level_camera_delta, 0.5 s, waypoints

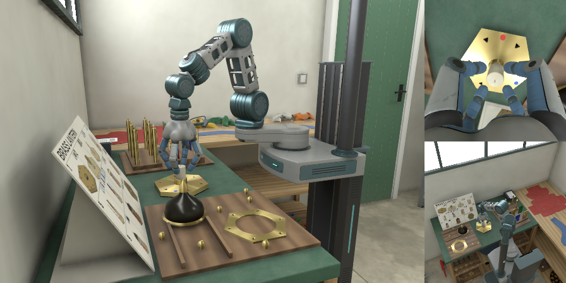R -110 313 954, -3 100 6, -21 5 -98, 51, tips 0 -35 157, 35 0 157, 0 35 157, -35 0 157. Base. Camera 394, 0 24 97, 100 1 0

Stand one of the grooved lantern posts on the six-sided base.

R484450527499502500489t500505500i495500500m500496500r505500500 B500500500
